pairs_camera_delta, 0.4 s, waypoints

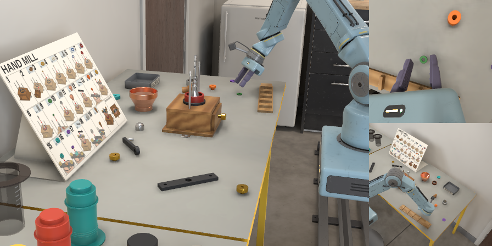R 195 -154 1876, -58 81 13, -28 -34 90, 37. Base. Camera 1312, 2 -94 -35

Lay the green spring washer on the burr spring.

position x=+1 y=+35 z=+0 rotation rx=+0.0 ry=+0.1 rz=+0.0 | base forward=+0 left=+0 turn_left=+0.0
